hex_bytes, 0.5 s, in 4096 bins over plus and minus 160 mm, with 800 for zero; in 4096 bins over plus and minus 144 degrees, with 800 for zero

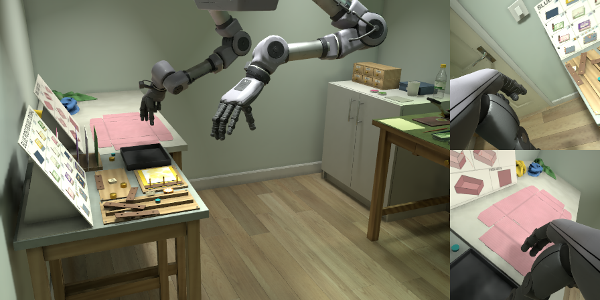R -307 465 1671, -8 99 -11, -49 6 87, 73, tips 15 3 127, 24 89 125, 5 92 126, -11 40 66, -27 38 59. L 25 329 1086, 0 100 0, 82 0 57, 96, tips 15 12 123, 26 -105 124, 5 -106 125, -16 -106 122, -40 -102 103. Base. Camera 595, 0 33 94, 100 0 0

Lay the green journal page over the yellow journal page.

A5E84C7B18228136F68E58048877FF7ED7257FF80071C801800800800800800800800800800800800800000800800800800800800800800800800800800800800800800800800
